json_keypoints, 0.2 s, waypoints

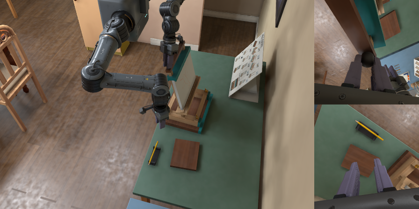R 329 -501 319, -1 0 -100, -67 74 0, 30. L 296 -225 472, 2 -35 -94, 79 -56 23, 22. Base. Camera 575 -1334 1464, -20 63 -75, 96 27 -2
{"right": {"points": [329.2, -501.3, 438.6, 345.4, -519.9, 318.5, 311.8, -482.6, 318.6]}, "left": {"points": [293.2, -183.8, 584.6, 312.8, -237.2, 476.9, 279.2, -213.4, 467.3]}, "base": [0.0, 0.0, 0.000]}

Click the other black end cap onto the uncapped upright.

{"right": {"points": [329.4, -500.7, 438.6, 345.6, -519.2, 318.5, 312.0, -481.9, 318.7]}, "left": {"points": [295.8, -182.9, 569.2, 307.3, -228.5, 458.4, 291.4, -217.3, 453.9]}, "base": [0.0, -0.1, 0.000]}
